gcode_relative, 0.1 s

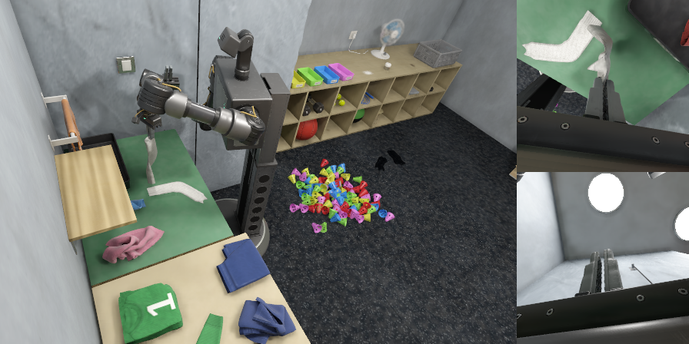R 344 -195 1291, -11 29 95, -99 -10 -8, 6. L 450 3 1061, 0 0 -100, 59 -81 0, 3. Base. Camera 437 1257 2058, -29 -66 -69, -95 27 15

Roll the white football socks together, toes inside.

T1 G91 G1 X0.0 Y0.0 Z0.0 A0.0 B0.0 C0.0 S8.0
T2 G91 G1 X0.0 Y0.0 Z0.0 A0.0 B0.0 C0.0 S3.2
M100 (base) 0.0 0.0 2.2
